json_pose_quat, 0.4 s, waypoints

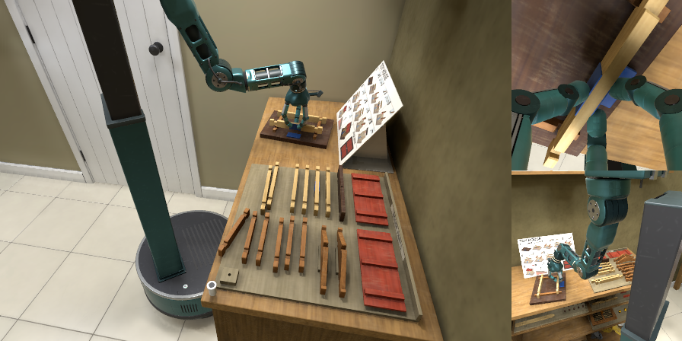R 502 -78 72, -1 -3 -100, -70 -72 3, 21, tips 0 -16 152, 18 10 153, -18 10 153. Base. Camera -120 -1009 704, 34 71 -62, 90 -43 0
{"arm": {"position": [0.502, -0.078, 0.072], "rotation": [0.015, 0.927, -0.376, 0.000], "gripper": 0.021, "thumb": [0.000, -0.016, 0.152], "index": [0.018, 0.010, 0.153], "middle": [-0.018, 0.010, 0.153]}, "base": [0.000, 0.000, 0.000]}

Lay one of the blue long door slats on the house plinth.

{"arm": {"position": [0.503, -0.078, 0.058], "rotation": [0.016, 0.927, -0.374, 0.003], "gripper": 0.007, "thumb": [0.000, -0.006, 0.148], "index": [0.013, 0.008, 0.151], "middle": [-0.011, 0.007, 0.150]}}
